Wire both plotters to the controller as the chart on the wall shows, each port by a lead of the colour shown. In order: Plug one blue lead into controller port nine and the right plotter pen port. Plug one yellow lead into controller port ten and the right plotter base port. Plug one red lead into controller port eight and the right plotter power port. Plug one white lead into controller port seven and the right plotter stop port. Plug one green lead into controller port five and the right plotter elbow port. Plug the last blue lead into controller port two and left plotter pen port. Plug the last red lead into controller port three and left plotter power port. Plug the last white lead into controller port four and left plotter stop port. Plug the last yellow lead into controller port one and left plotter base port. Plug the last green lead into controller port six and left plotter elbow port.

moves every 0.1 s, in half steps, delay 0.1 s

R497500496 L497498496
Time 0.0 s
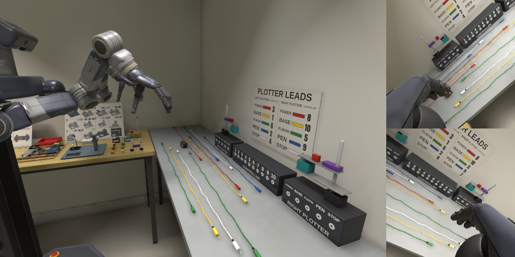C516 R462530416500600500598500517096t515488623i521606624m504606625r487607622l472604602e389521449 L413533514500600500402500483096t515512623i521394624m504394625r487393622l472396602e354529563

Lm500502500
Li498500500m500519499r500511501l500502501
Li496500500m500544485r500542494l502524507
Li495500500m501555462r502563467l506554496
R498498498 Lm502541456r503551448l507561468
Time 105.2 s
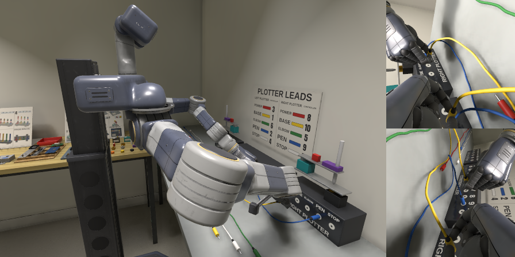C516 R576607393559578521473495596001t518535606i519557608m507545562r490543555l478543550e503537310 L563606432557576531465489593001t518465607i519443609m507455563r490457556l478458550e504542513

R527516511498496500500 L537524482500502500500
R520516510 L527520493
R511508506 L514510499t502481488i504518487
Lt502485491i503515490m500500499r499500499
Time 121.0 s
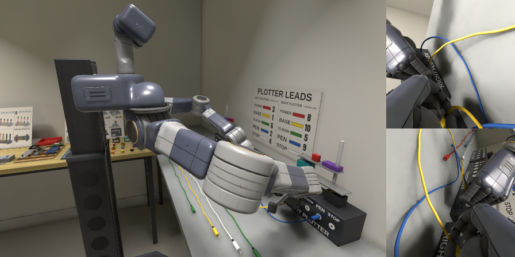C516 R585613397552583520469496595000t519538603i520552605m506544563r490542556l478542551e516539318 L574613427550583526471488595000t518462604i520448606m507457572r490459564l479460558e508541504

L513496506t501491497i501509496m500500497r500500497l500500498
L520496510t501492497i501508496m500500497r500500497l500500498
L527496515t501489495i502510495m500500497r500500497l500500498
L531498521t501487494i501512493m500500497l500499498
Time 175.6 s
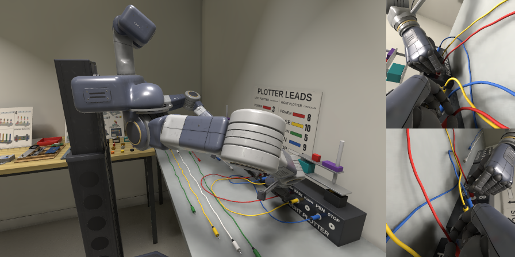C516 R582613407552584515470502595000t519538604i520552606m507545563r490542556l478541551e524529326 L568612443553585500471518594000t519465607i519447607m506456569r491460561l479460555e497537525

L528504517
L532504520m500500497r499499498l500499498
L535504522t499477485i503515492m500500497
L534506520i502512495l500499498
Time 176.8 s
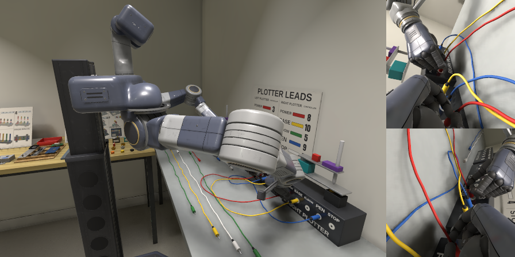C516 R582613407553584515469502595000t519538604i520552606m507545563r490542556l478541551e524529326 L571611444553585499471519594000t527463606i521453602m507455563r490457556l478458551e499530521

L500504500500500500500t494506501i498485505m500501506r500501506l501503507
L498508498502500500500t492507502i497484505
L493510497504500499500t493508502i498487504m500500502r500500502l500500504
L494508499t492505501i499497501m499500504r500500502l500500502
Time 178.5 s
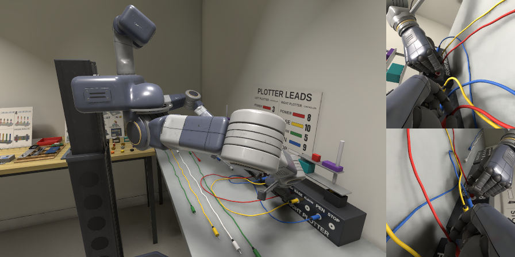C516 R582613407552584515469502595000t519538603i520552606m507545563r490542556l478541551e524529326 L568612443553585500471518594000t517464607i519446609m506457574r490460566l478461559e497537525

Lt503479486i505520485
Lt503483490i504516489m500500497r500500497l501499497
Lt502488493i503512492m500500497r500500497l501499497
Lt501491496i502509495m500500497
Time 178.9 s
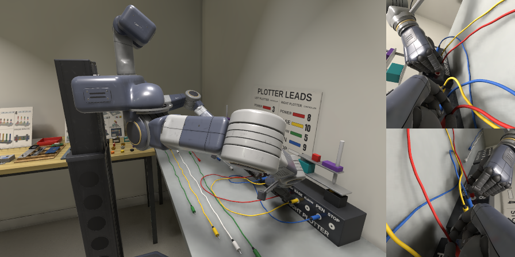C516 R582613407552584515469502595000t519538603i520552606m507545563r490542556l478541551e524529326 L568612443553585500471518594000t518463606i519448608m506457571r490460563l479461556e497537525

Lm500500497r500500497l500500498
Li502509494m500500497r500500497l500500498
hold
Lt501490495i502510494m500500497r500499498l500499498
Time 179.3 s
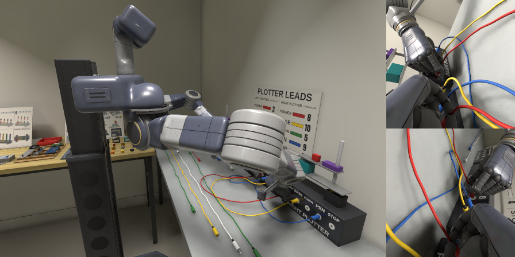C516 R582613407552584515469502595000t519538603i520552606m507545563r490542556l478541551e524529326 L568612443553585500471518594000t517463606i519447608m506457567r490460559l479460553e497536525

L503500504
hold
Lm500499498r499499499l500499499
hold
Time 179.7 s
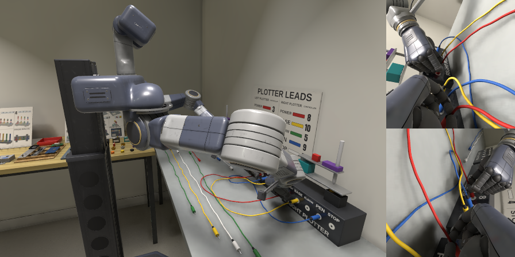C516 R582613407552584515469502595000t519538604i520552606m507545563r490542556l478541551e524529326 L568612443553585500471518594000t518463606i520448608m506457564r490459557l479459552e497536525

Lt501488493i502512492m500499499r500499499
Lt502485491i503514490m500499500r500499499
L507500505t502483490i503516488r500498499
L513498506t503481488i504518486
L520500508t503479487i505519485
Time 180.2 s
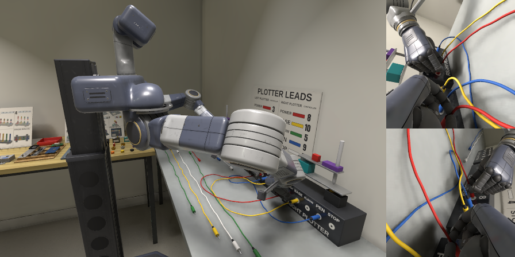C516 R582613407552584515469502595000t519538604i520552606m507545563r490542556l478541551e524529326 L568612443553585500471518594000t518463606i519448608m506455563r490457556l478458551e497536524

L523500514
L528500517t502480488
L532500520i504519486
L533502522
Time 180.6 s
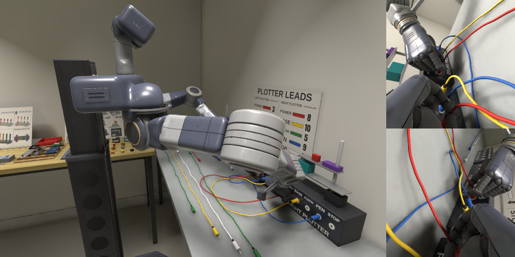C516 R582613407553584515469502595000t519538604i520552606m507545563r490542556l478541551e524529326 L570612443552585500472518594000t518462605i519448607m506455563r490457556l478458551e499532522

L535500524
hold
hold
Rt501516491i503484489r500501499 Lt501482490i503517488
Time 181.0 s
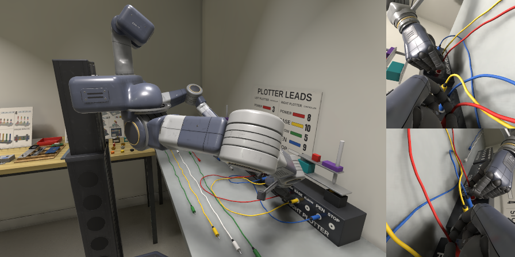C516 R582613407553584515469502595000t519538604i520552606m507545563r490542556l478541551e524529326 L571612443552585499473518594000t519462604i520448607m506455563r490457556l478458551e500529519

Rt501514494i503486492e502506502 Lt501484493i503515491
Rt500512495i502488493e497516494 Lt500486494i502513492
Rt500511496i502489494e497520494 Lt500487495i502512493
R521498502500502498500t500508497i501492496m500500501r500500501l500500501 L524500518t500490496i502509495m500500501r500501501l500500501
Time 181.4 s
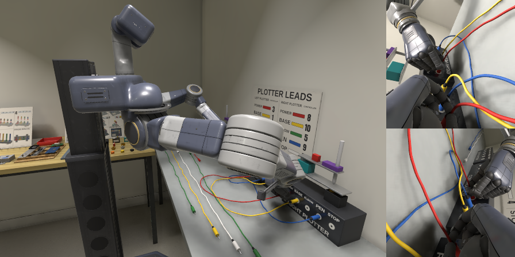C516 R582613407553584515469502595000t519538604i520552606m507545563r490543556l478541551e524531325 L571612443552585499473518594000t519462604i520448607m506455563r490457556l478458551e500529520

R507500503500500500500t500501500i500501499m500499505r500497503 L509500506500498500500t499498500i500499499m500501505r500501502l501502503
R498500502t498493502i497510501m500500508r500498505l500499505 L503498504t499506502i499490501r500503506l501503506
R496498503t498492502i495512500m499501507r500498508l501498507 L501494504t499508503i499488501m500501509r500502506l500502505
R490484500t498491503i497511501m499500506 L493482504500502500500t498509503i498488501r500501504
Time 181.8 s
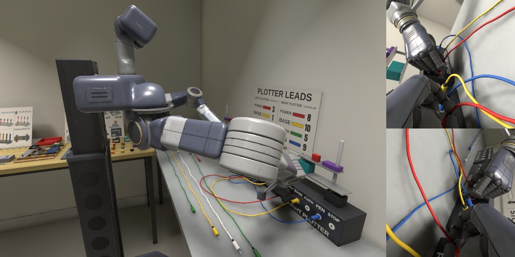C516 R582613408553584515469502595001t519535605i519558607m507544569r490540560l478541554e523531324 L571612443552585499472518594000t519465605i519444606m506456568r490459560l479461555e499532522

R478468494t498493502i499504500m500499504r500500504 L478468500t499505500i498491501m500500505r500500502l500500502
R464454491t499497501r500500502l500500502 L460456496t499501499i499498500m500500502r500500502
R451444489t499500500i500499500 L448446496t500499499i500501500r500500502l501500502
R449454500502500502500t500502499m500500501 L440454514500496500500r500500502
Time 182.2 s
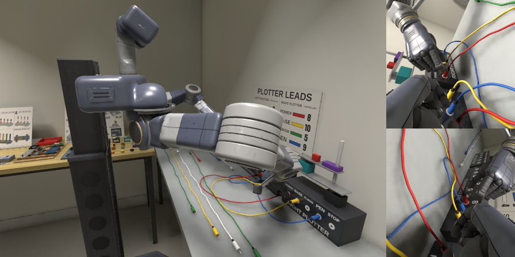C516 R577605406553583515470502595012t517528607i517565607m506544574r490540565l479539559e519525322 L566605443552585499473518594011t517471606i517434607m506456574r490460564l478461558e496528525

R456474517507504503500 L437474541500492502500r500500502
R467488527511506502500 L442488566502488502500l500500501
R472492526513508502500 L451494583502486502500
R476494525515508501500 L457496592502484502500
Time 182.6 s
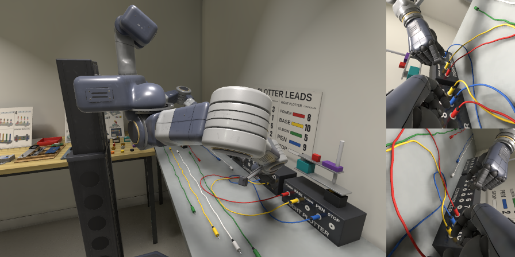C516 R568600409552583518473496596010t517529606i518565608m506544574r490540566l478539560e514519319 L553599454552585503466517592010t517471606i517435607m506457574r490460566l479461559e483531538

R478496525516508501500 L462496595504482499500
R480496524516510499500 L466498596504480499500
R484496523514510499500 L468500596504478501500
R487496525514510499500 L468500596504478501500
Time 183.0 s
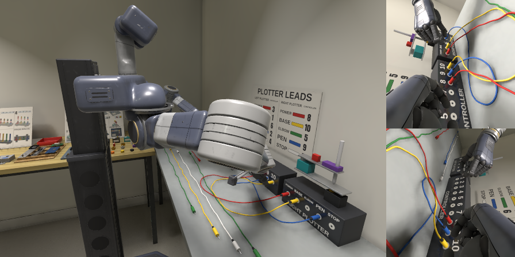C516 R564599414554581523479486597010t517529606i518565608m506544574r490540566l478539560e513523317 L545599473551585511455516588010t517471606i517435607m506457574r490460566l479461560e463530548

R487496525514510497500 L468500596504478501500
R487498525512510498500 L468498596504476501500
R487498525512512498500 L466498596504476501500
R487498525511514496500 L466500596504474501500
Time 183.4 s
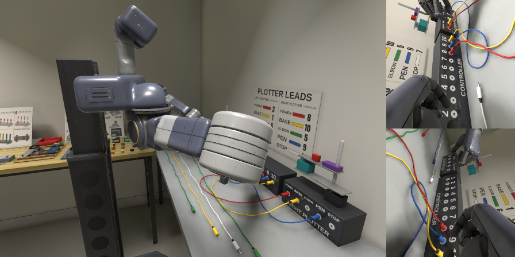C516 R561599421557578527487475596010t517529606i518565608m506544574r490540566l478539560e514528317 L537598498547585524438513577010t517471606i517435607m506457574r490460566l479461560e445527552

R487498525511514496500 L468498596504474501500
R487498527511516496500 L468498596504474501500
R489498527509518494500 L468498596504474501500e445478490
R487498527507520495500 L468498596504472501500e453480489
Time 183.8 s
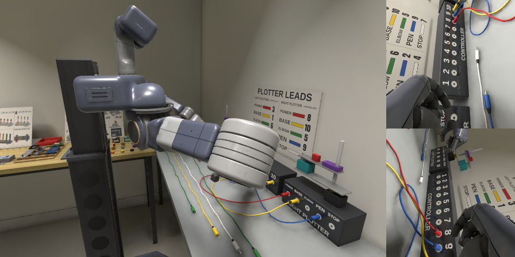C516 R559598427562574527498467595010t517529606i518565608m506544574r490540566l478539560e518531319 L530598520541584535424510564010t517471606i517435607m506457574r490460566l479461560e429523551

R487500527505520495500 L468500596506472501500e455488488
R487498527503522495500 L466498596506472501500e459494488
R487496529501526496500 L466496596504472501500e461494487
R487498529499528496500 L468498596504472501500e469498490
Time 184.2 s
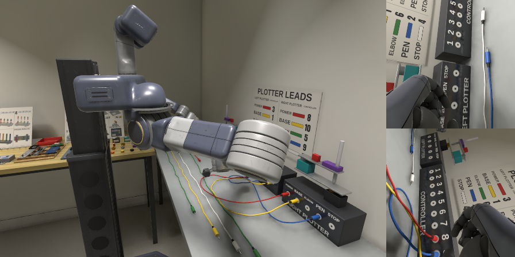C516 R557598432568571520510464593010t517529606i518565608m506544574r490540566l478539560e527534328 L523598540532583545413508549010t517471606i517435607m506457574r490460566l479461560e418520548

R487498527498528498500e550526578 L468498596506474501500
R489498527496530499500 L468498596506474501500
R489498527494530501500 L467498594504472501500
R489498527492532502500 L467498594504472501500
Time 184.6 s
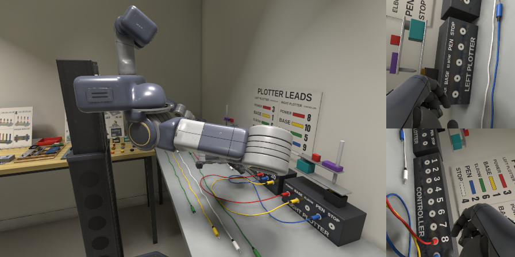C516 R554598439571570501533466588010t517529606i518565608m506544574r490540566l478539560e537540345 L515598565520582554404506527010t517471606i517435607m506457574r490460566l479461560e412519545

R489498525492532502500 L466496596506474501500
R489498525493532504500 L465498594506476501500
R490498524493532505500e509530590 L467498594504476501500
R490498524491532506500e506516593 L469496594504476501500
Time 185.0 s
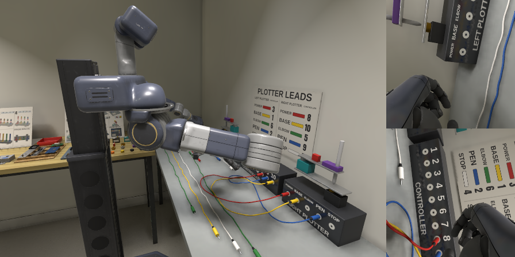C516 R552598444566572480554472579010t517529606i518565608m506544574r490540566l478539560e543550364 L507598587508580560400504508010t517471606i517435607m506457574r490460566l479461560e410519545

R489498525493532507500e501510589 L469496594506476499500
R489498525493532507500e496510582 L467498594506476499500
R489498525491532508500 L467496592504478501500
R489498525494530509500 L467496592504480501500
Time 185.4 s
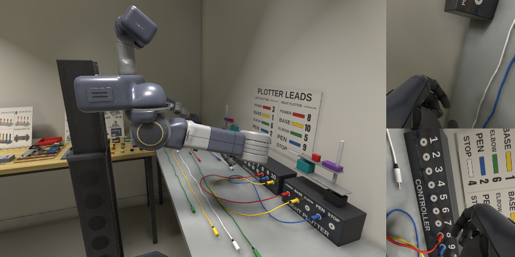C516 R550598449556574463571479567010t517529606i518565608m506544574r490540566l478539560e543553384 L500598606498578562400504492010t517471606i517435607m506457574r490460566l479461560e413519546

R489500525494530509500e485504568 L467496594504480501500e547490511
R489500527494530509500e488464576 L469496592504482501500e541504512
R489496529494530509500e489438578 L470494587504484499500e515538513
R488496531496530511500e482442573 L472496577504488499500e501562514
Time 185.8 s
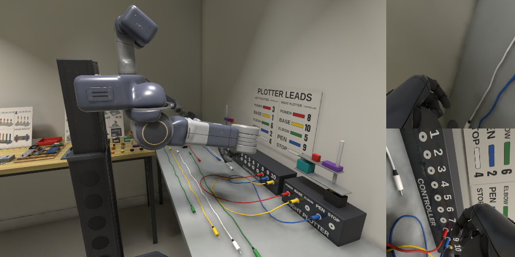C516 R546598455538575445588490546010t517529606i518565608m506544574r490540566l478539560e540552400 L492598630487576563403503475010t517471606i517435607m506457574r490460566l479461560e422517548

R486496531498530511500e476456566 L474496564502490502500e502558510
R490496520497520507500e482474544 L485496538502494502500e507534507
R495498507501508504500 L496498511502498500500
L499496496
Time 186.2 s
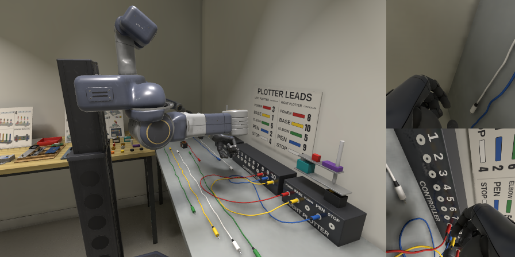C516 R543597461523575438595496530010t517529606i518565608m506544574r490540566l478539560e535542413 L488598642482576563405503469010t517471606i517435607m506457574r490460566l479461560e423527550

hold
hold
hold
R500498498
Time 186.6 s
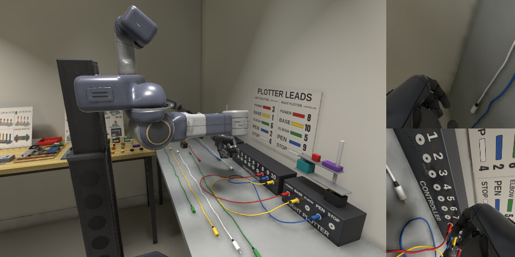C516 R543598461522576438596497529010t517529606i518565608m506544574r490540566l478539560e535542413 L488597642483576563405504469010t517471606i517435607m506457574r490460566l479461560e423528550

R501500496 L497496494
L496494493
hold
R497498496
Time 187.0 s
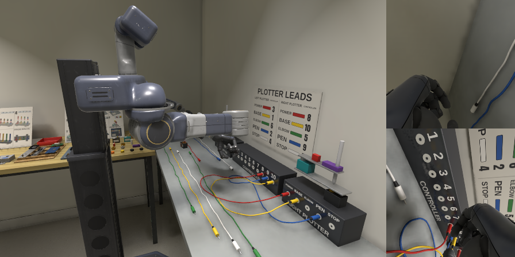C516 R544598460522576438595497530010t517529606i518565608m506544574r490540566l478539560e535542413 L488597641483576563405504469010t517471606i517435607m506457574r490460566l479461560e422527550

hold
hold
L499498496 B500506500
B499519500
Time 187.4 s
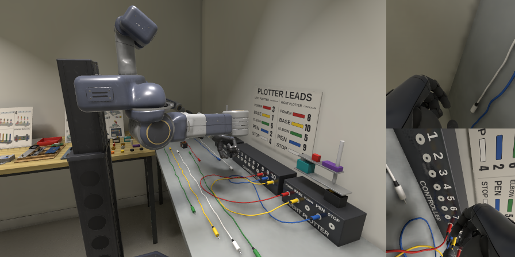C516 R543598460522576438595497530010t517529606i518565608m506544574r490540566l478539560e535542413 L487597641483576563405504469010t517471606i517435607m506457574r490460566l479461560e422527550

B499531500
R496498509498500498500 B499538500
B499537501
B499529500
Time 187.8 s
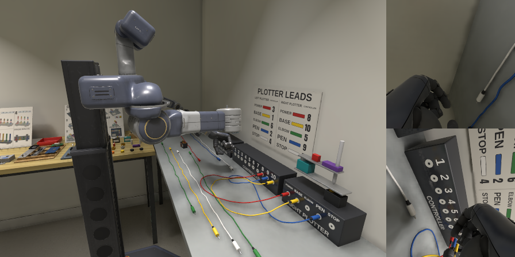C516 R539597474522575438595497530010t517529606i518565608m506544574r490540566l478539560e531542425 L483598655483576563405504469010t517471606i517435607m506457574r490460566l479461560e418527561

B499514500
hold
R501500485
R499500494
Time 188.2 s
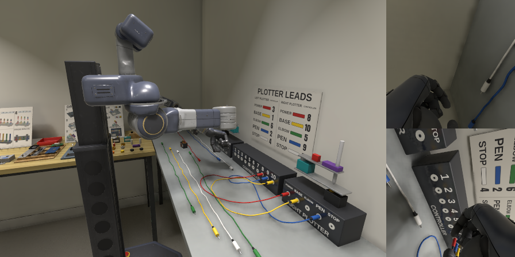C516 R537597479522575438595496529010t517529606i518565608m506544574r490540566l478539560e529542431 L481597660483576563405504469010t517471606i517435607m506457574r490460566l479461560e415526569

hold
hold
hold
hold
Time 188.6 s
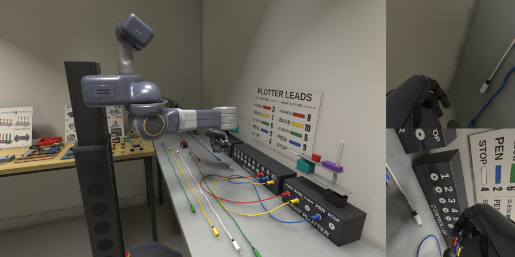C516 R537598479522575438595497530010t517529606i518565608m506544574r490540566l478539560e529542432 L481598660482576563405504469010t517471606i517435607m506457574r490460566l479461560e416527568

hold
hold
R515518503e497490507 L515518503
R532538508e496494509 L534540508
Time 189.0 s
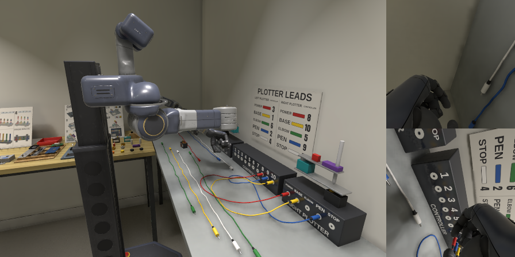C516 R537598479522575438595497530010t517529606i518565608m506544574r490540566l478539560e529542432 L481597660482575563405504469010t517471606i517435607m506457574r490460566l479461560e415527568

R541548510e495508507 L547550509
R543550510 L547548509
R536542507 L538542507
R527530503 L525530505
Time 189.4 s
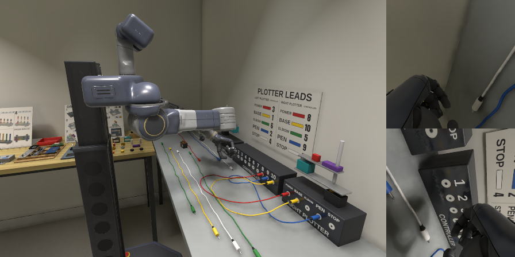C516 R546608481522575438596497529010t517529606i518565608m506544574r490540566l478539560e528544433 L490608662482576563405504469010t517471606i517435607m506457574r490460566l479461560e425537571

R512516500 L513514502
hold
hold
hold
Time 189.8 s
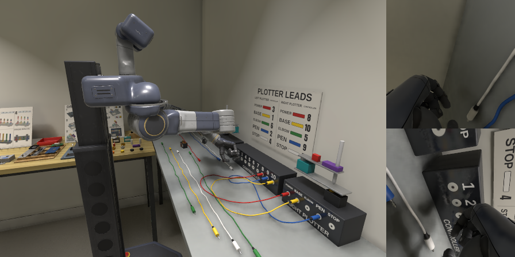C516 R549612482522575438595497530010t517529606i518565608m506544574r490540566l478539560e527546434 L494612664482576563405504469010t517471606i517435607m506457574r490460566l479461560e430543571

R500498498
hold
L499496494
hold
hold
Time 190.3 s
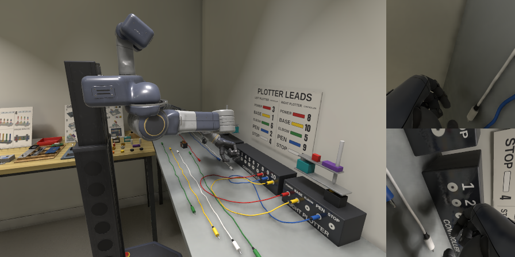C516 R549612482522575438595497530010t517529606i518565608m506544574r490540566l478539560e527546433 L494612663482576563405504469010t517471606i517435607m506457574r490460566l479461560e430542571

L499496496
hold
hold
R499518496500508500500 L499518496
R501538496500514500500 L499536494500502502500
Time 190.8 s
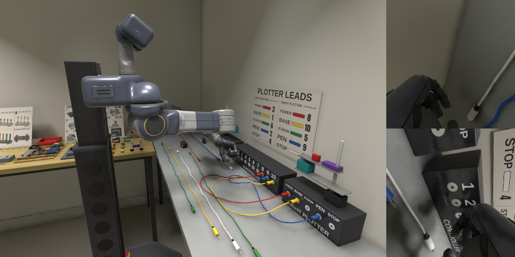C516 R549612482521575438596496529010t517529606i518565608m506544574r490540566l478539560e527546433 L494612663483575563405504469010t517471606i517435607m506457574r490460566l479461560e430542571

R502542498500512500500 L499540496
R500536498502508500500 L498534498
R497526496 L497526494
R497518496 L499516494
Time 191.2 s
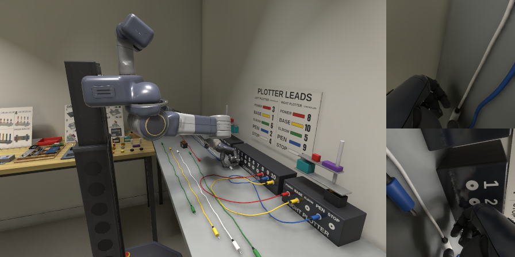C516 R549622482516575436598497521010t517529606i518565608m506544574r490540566l478539560e524552436 L494622663482576563405503470010t517471606i517435607m506457574r490460566l479461560e432550570

R500510498500500500500 L499506494
R500504498t501500501
L499502496
Lt501501501
Li500501501
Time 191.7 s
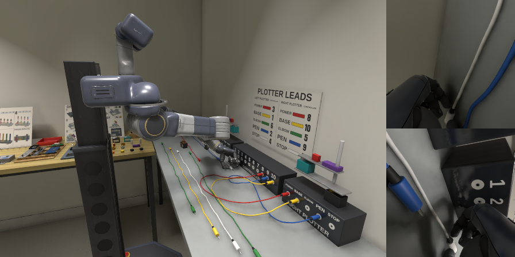C516 R549623482516576436598496520010t516530606i518565607m506544574r490540566l478539560e524554437 L494623663482575563405503470009t517470606i518435607m506457574r490460566l479461560e432552569

Rt501503501i500496500 Lt501497501i500504500
Rt501504501 Lt501496501
Ri500495500 Li501505500
Rt501503500i500495500 Li501505500
Lt501498500
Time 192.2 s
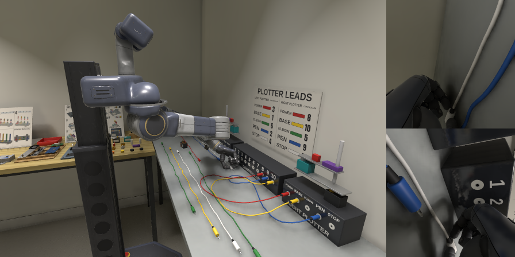C516 R550623482516576437598496520005t516533606i518562608m506544574r490540566l478539560e524554437 L494623663482575563405503470005t517467606i518439608m506457574r490460566l479461560e433552569

Rt501502500i500495500 Lt501498500i500505500
Rt501502500i501495500 Lt501497500i500505500
Rt501502500 Lt501502500i500500501
Rt501501498i501497498l501500499 Lt501494496i501507496m500500499r500500499l500500499
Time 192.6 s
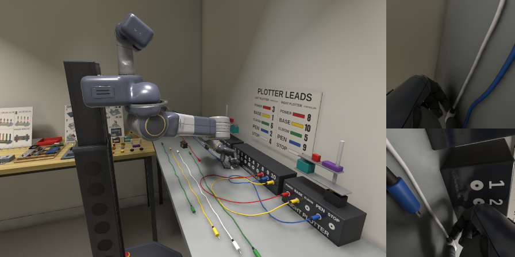C516 R550623482516576437598496520001t517535606i518558608m506544574r490540566l478539560e524554437 L494622663483575564405503470001t517466607i518442608m506457574r490460566l479461560e433552569

Rt502509495i502490494m500500497r500501498l501500498 Lt502486492i503513492m500500497r500500497l501500497
Rt502516490i503484489r500500497l501500497 Lt503480489i504518488
Rt503518490i504483489m500500497r500500497 Lt503481489m500500497r500500497l501499497
Rt503519489i504481489m500500497r500500497l500500497 Lt503480488i504519488m500500497r500500497l501500497
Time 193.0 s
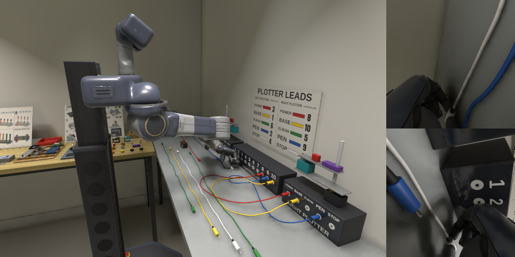C516 R550623482516576437598496520001t517535605i519558607m506544572r490540564l479539558e524554437 L494623663483575563405503470001t517465606i518442607m506456571r490460563l479461557e433552569

R495496497m500500497r500500497 L499494496m500500497l500500498
R495488497i504481488m500500497r500500497l500500498e501488504 L499486496m500500497r500500497l500500498
R498476500494500499500t503518489i504483488m500500497r500500497l500501498 L499474494506500501500t503482489i504517488m500500497r500500497l500500498
R496468503489500498500t502514492i503487491m500500497l500501498 L496464491513498504500t502486492i502514491m500500497l500499498
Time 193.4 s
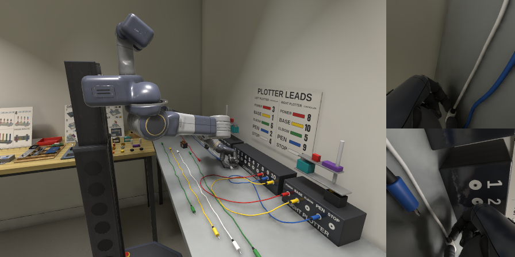C516 R550621482516575436598497520001t517535606i518557608m507544568r490540560l479540555e524553437 L494621663482575564405503470000t517465606i519443608m507456567r490460560l479461554e432551569

R492468502489500496500t501509495i502491494m500500497r500501497l500501498 L495466487511498504500t502491494i502509494m500500497r500499497l500499498e504450507
R493468504489500498500i502491495m500500497l500501498 L499468484509500502500t502489494i502510494m500500497l500499498e484478501
R493470505489500498500m500500497l500501498 L497472484509500502500t501491495i500509494m500499498e471502499
R493470507489500498500m500501498r499501499 L497468486511500502500r499499499l500499499e467514498
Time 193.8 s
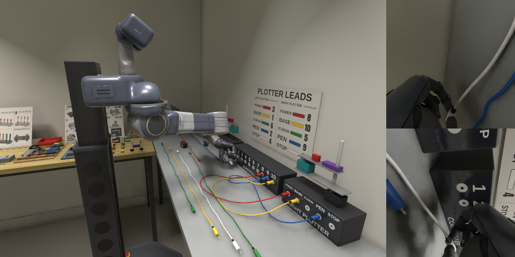C516 R548614483517569430598497521001t518535606i519557608m507544564r490541557l478541552e522550440 L494614662480569570405503470000t518465606i520443608m507456564r490459557l479459552e430541571

R491468508489502498500 L497466484511500502500m500499499e467514496
R491472506493500497500 L497470486509500502500r500498499e479506498
R496484501498500498500r500502499 L498484492e494504499
R500496498 L499494496502500502500e504504501
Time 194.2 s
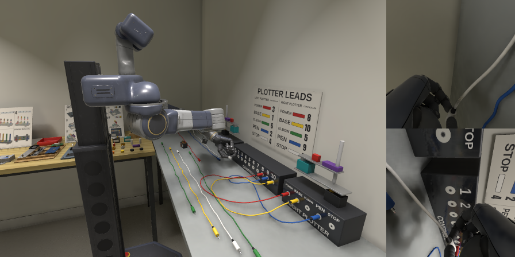C516 R547608485518564425598496521001t517535606i519557608m507545563r490542556l478542551e520547444 L493608659479564574405503470001t517465606i519443608m507455562r490458556l478459551e423543570

L499498496e506498501
hold
hold
hold
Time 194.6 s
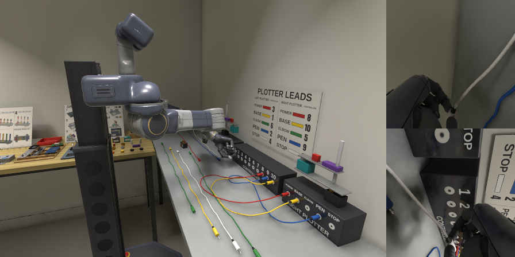C516 R547608485518564425598497520001t517535606i519557608m507545563r490543556l478542551e519547444 L493608659479564574405503470001t517465606i519443608m507455562r490457556l478459551e423542570

hold
R499500496
hold
R499498496
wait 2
R501496473 L501496471
R504494446 L503494444
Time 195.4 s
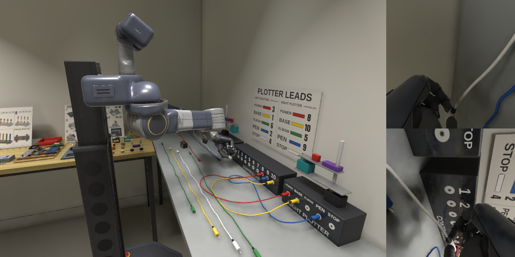C516 R547608484518564425598497521001t518535606i519557608m507545563r490543556l478542551e520547444 L493608659479564574405503470001t517465606i519443608m507455562r490457556l478459551e423543570

R506492425500500500500e542486445 L504492426
R508492415e541464441 L508490415
R508492407i501490494e536446444 L509490409t502489494i502510494
R509492402t501512494i502489493e532452435 L510492404t502487493i502512493e478512492
